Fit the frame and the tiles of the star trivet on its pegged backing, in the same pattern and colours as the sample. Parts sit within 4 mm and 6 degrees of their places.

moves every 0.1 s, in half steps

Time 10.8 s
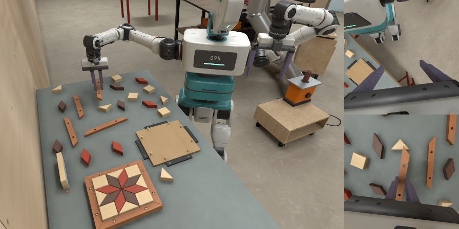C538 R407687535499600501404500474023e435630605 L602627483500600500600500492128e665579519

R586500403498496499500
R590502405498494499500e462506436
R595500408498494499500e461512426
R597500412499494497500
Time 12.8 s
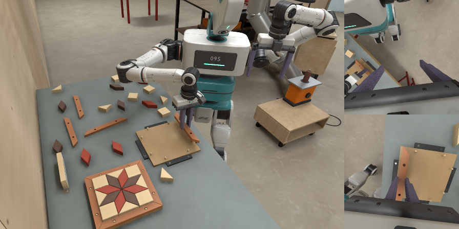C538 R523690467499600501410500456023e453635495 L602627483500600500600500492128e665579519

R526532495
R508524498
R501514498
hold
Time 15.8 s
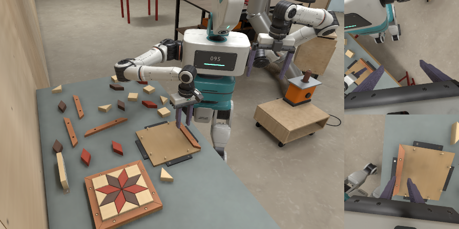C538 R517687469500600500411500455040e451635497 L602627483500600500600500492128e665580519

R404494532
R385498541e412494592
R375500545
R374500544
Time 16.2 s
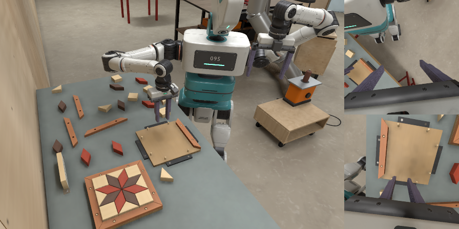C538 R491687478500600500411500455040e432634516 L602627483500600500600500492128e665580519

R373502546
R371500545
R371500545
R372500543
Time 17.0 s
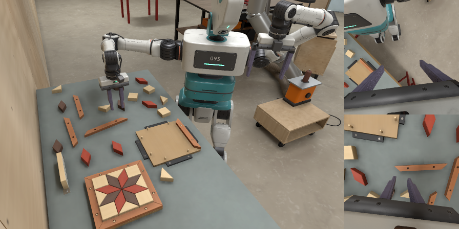C538 R434687497501600500411501455040e421632568 L602627483500600500600500492128e665580519

R372500543e508496555
R372500543e509502543
R374500544
R374500544
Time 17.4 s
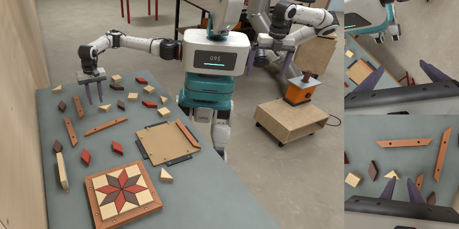C538 R405687507501600500411501455040e423631579 L602627483500600500600500492128e665579519

R379500540
R389500535
R415508527
R442516518
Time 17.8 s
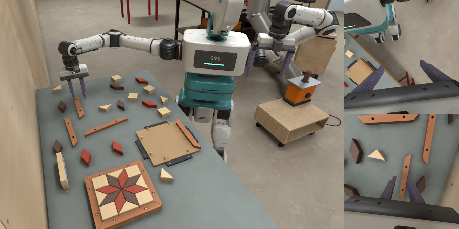C538 R384688515501600500411501455040e423630578 L602627483500600500600500492128e665579519

R469518509
R490516501
R498510499
hold
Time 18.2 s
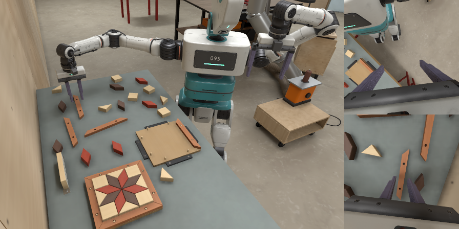C538 R381691516500600500411500455040e422630578 L602627483500600500600500492128e665579519

hold
hold
R500516500
R498534499
R498540499
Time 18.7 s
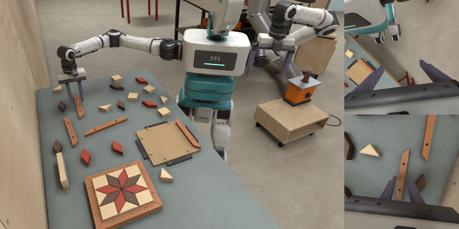C538 R381694515500600500411500455040e422630578 L602627483500600500600500492128e665579519

R500538500e499510502
R502530501e501508503
R501520498
R500510500
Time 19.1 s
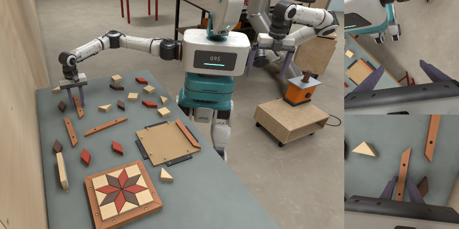C538 R381701515500600500411500455040e422631578 L602627483500600500600500492128e665579519

hold
hold
R500500500500500500473
hold
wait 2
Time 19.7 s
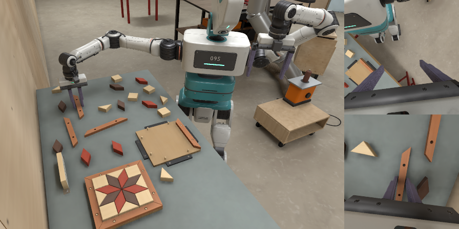C538 R381701515500600500411500455024e422631578 L602627483500600500600500492128e665579519

hold
hold
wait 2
R502484501
R508464498500504500500
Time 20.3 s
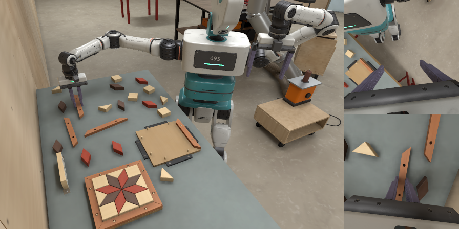C538 R381699515500600500411500455023e422631578 L602627483500600500600500492128e665579519

R527444491500512500500
R551434482500520500500
R579450471500532500500
R604474461501544498500
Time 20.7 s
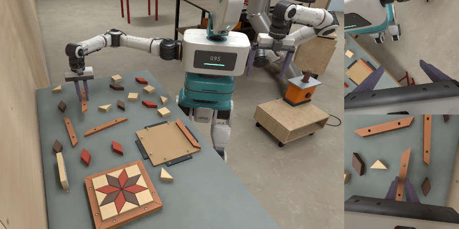C538 R395687510499600500403499474023e423630580 L602627483500600500600500492128e665579519

R619490456501550498500
R626498456499552497500e494506482
R629502455499552497500e492510471
R629502455499554497500e490508459
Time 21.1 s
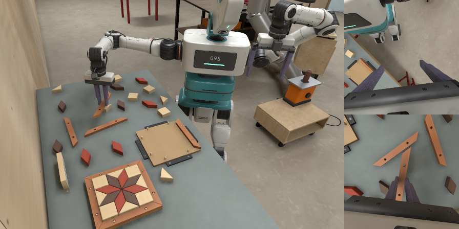C538 R423687501499600500401499514023e422631576 L602627483500600500600500492128e665579519

R630502454499554497500
R628500453499554497500
R628500453499554497500
R629502455499552497500
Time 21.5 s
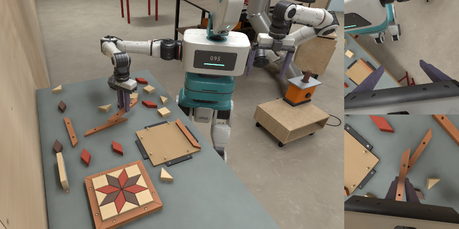C538 R451687491499600500415499552023e420633560 L602627483500600500600500492128e665579519

R629502455498552499500
R627500454498554499500e517508381
R621502457499552497500e529504381
R609506462499548497500e536502393
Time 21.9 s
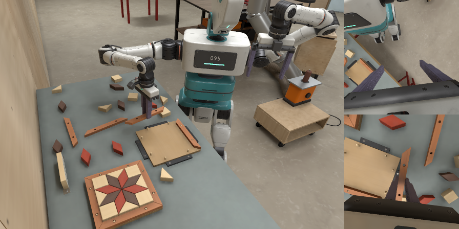C538 R479687481499600500441499581023e424635534 L602627483500600500600500492128e665579519

R585518470499538497500
R558530479498526499500
R531532488
R510526495500504500500
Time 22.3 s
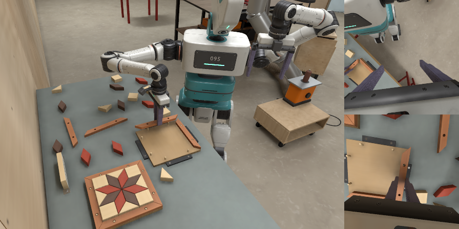C538 R490693478499600500455500589023e430637521 L602627483500600500600500492128e665580519

R501514498
hold
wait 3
R499500502
R501502503
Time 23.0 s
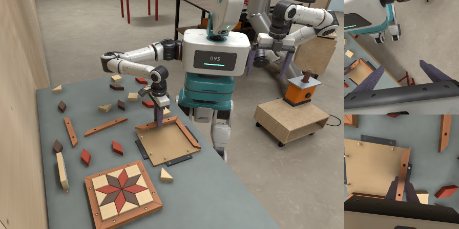C538 R490694478499600500455500589023e430638521 L602627483500600500600500492128e665580519

R501506503
R501508503
R500510500
R500512500
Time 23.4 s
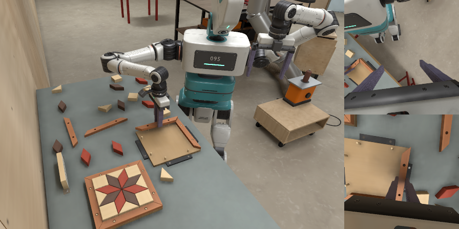C538 R490696478500600500455500589023e430638522 L602627483500600500600500492128e665580519

R500512500
R500512500
R500510500
R500506500
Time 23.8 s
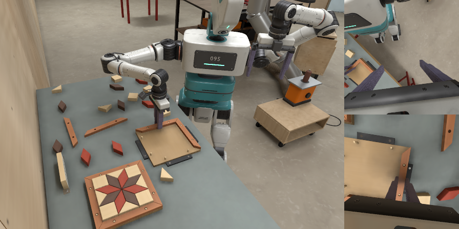C538 R490698478500600500455500589023e430639522 L602627483500600500600500492128e665580519

R500504500500500500510
R500504500500500500506
hold
hold
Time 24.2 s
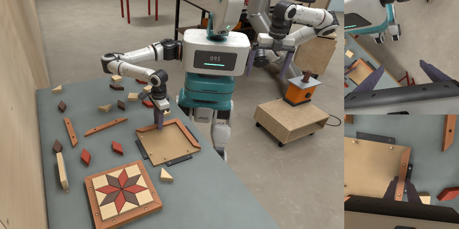C538 R490699478500600501455499589029e430639522 L602627483500600500600500492128e665580519

hold
hold
hold
hold
R500484500
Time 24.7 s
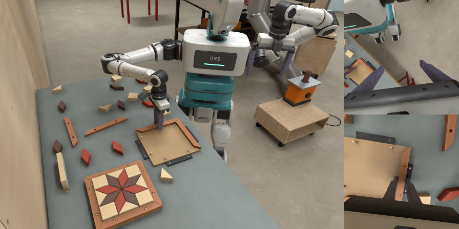C538 R490699478500600501455499589029e430639522 L602627483500600500600500492128e665580519

R497466501500500500511
R491450499
R479444499
R453460499500496500500
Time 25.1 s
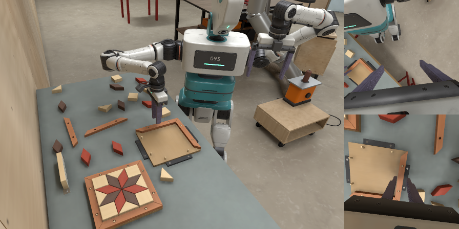C538 R486688478500600500454500589040e429636522 L602627483500600500600500492128e665580519

R423482499500492500500
R392496499500490500500
R369500499500488500500
R359500499500488500500
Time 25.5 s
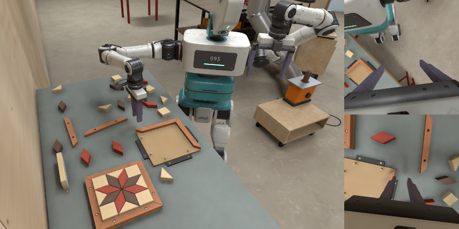C538 R461687477501600500447500585040e423635538 L602627483500600500600500492128e665580519

R359500499499488502500
R366500496499488502500
R377502497501488503500
R402510498501492503500
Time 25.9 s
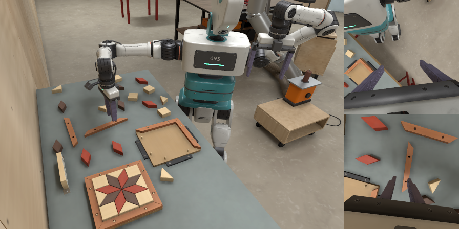C538 R433687477501600500440500580040e421635549 L602627483500600500600500492128e665580519

R433516498499494502500
R466518498
R489516498
R498510499
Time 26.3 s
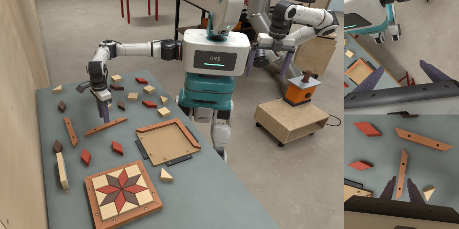C538 R426691477501600500439500579040e420635551 L602627483500600500600500492128e665580519

hold
hold
hold
R502518501
R502534501
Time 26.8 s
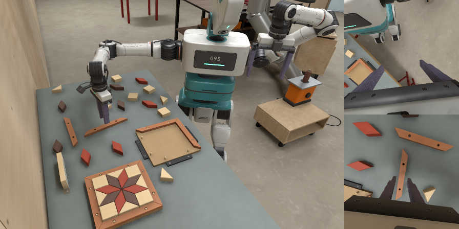C538 R426692477500600500439500579040e420635551 L602627483500600500600500492128e665580519

R500540500
R500538500
R500530500
R500520500
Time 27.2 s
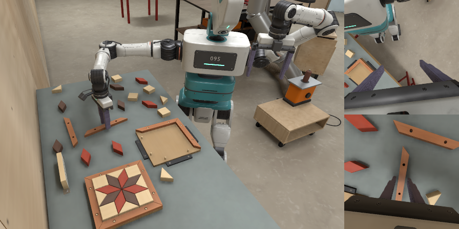C538 R426700477500600500439500579040e420636552 L602627483500600500600500492128e665580519

R500510500
hold
hold
R500500500500498500473
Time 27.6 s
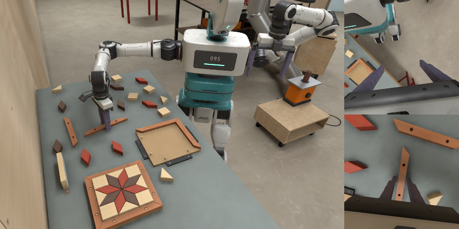C538 R426702477500600500439500579040e420636552 L602627483500600500600500492128e665580519

hold
hold
hold
hold
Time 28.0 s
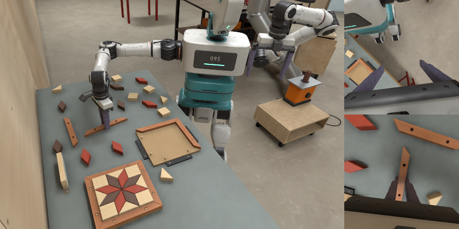C538 R426702477500600500438500579023e420636552 L602627483500600500600500492128e665580519

hold
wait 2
R500484500
R503464499
R513444494500502500500e500490486
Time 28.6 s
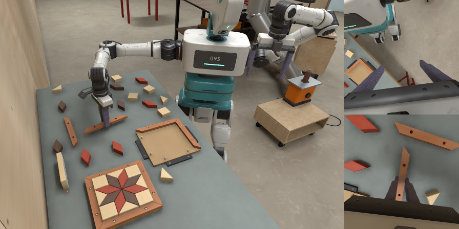C538 R427696477500600500438500579023e420636552 L602627483500600500600500492128e665580519

R527434486e501490472
R554448470502504501500e504496455
R581474456502506501500e509500437
R604490447500506500500e517502423
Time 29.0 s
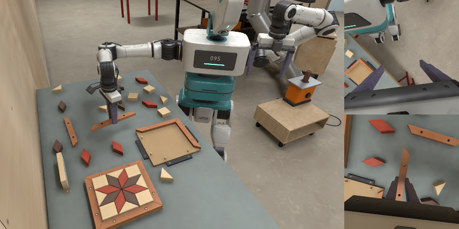C538 R441687469499600500441499581023e422634542 L602627483500600500600500492128e665579519

R618498439498508499500e525506414
R625500436500508500500e534502403
R625500436500508500500
R623500435498508499500
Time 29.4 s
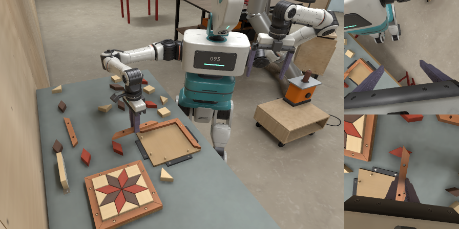C538 R468687455499600501446499584023e430635521 L602627483500600500600500492128e665580519

R622500437499508497500
R622500437498508499500
R622500437498508499500
R618502439498508499500
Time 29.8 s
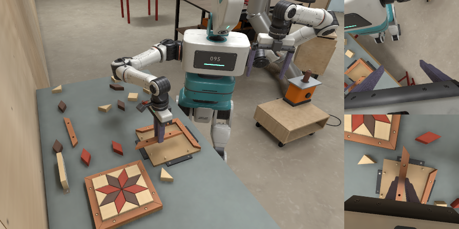C538 R495687441500600501452499588023e447635500 L602627483500600500600500492128e665580519

R608506444498506499500
R583518457498504499500
R556532471498504499500
R528534485
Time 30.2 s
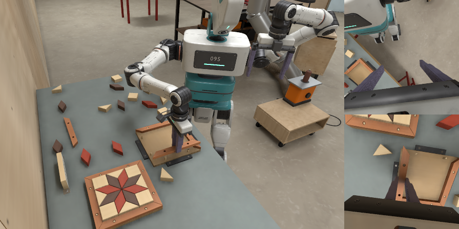C538 R512692433500600501455499589023e463636489 L602627483500600500600500492128e665580519

R509526494
R501512498
hold
hold
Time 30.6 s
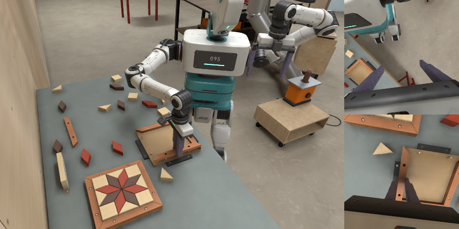C538 R513694433500600500455500589023e464637489 L602627483500600500600500492128e665580519

R500502500501500498500
R500504500503500495500
R500506500504500493500
R500508500
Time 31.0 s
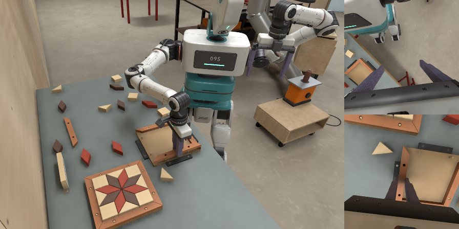C538 R512695433504600502455500589023e464638489 L602627483500600500600500492128e665580519

R502510501
R501512503
R501512503
R502512501
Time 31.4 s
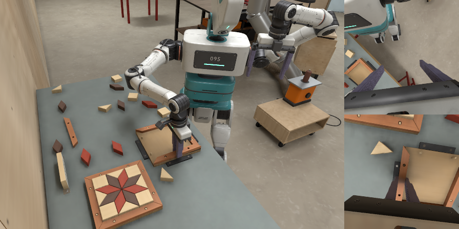C538 R513698433503600502455500589023e463639489 L602627483500600500600500492128e665580519

R502512501
R500512500
R499512502
R499510502
R499512502501500498510
R500500500500500500506
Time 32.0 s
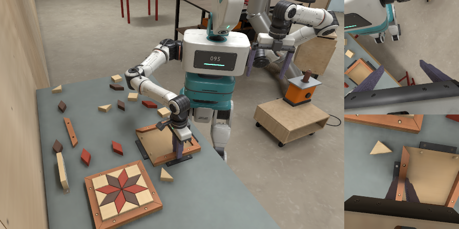C538 R513699433503600502455500589023e463640489 L602627484500600500600500492128e665580519

hold
hold
R500500500
hold
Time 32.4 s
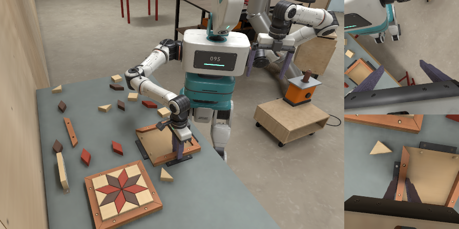C538 R513699433503600502455500589029e463640489 L602627483500600500600500492128e665580519

hold
R500484500
R498466499500500500511
R494450501500498500500
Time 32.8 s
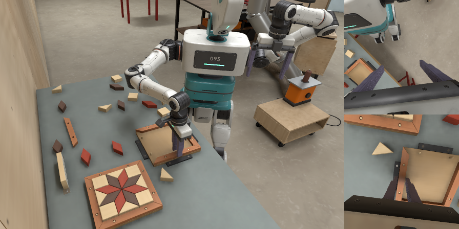C538 R512694433503600502455500589029e463638489 L602627483500600500600500492128e665580519

R485444505500494500500
R459460512500484500500
R432482519500474500500
R404496525500466500500
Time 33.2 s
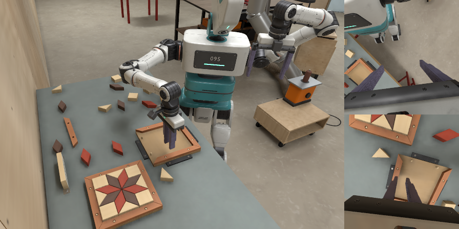C538 R501687436503600502442500581029e457635492 L602627483500600500600500492128e665580519

R387500531500458500500
R378500533499454502500
R376500533501454503500
R376502533502454501500
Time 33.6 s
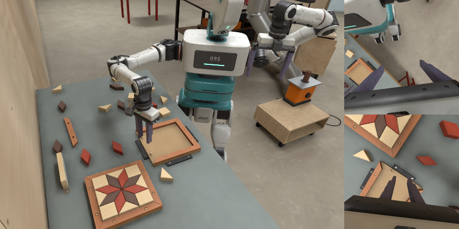C538 R474687443501600502418500557040e441635505 L602627483500600500600500492128e665580519

R376502533500452500500
R376500533499452502500
R376498533499452502500
R376500533499452502500
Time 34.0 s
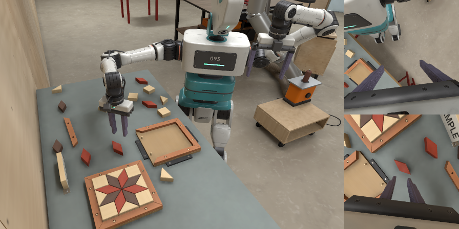C538 R446687450501600501403501524040e430635520 L602627483500600500600500492128e665580519

R376502533499454502500
R376500533499454502500
R376500533500452500500
R377500532500452500500
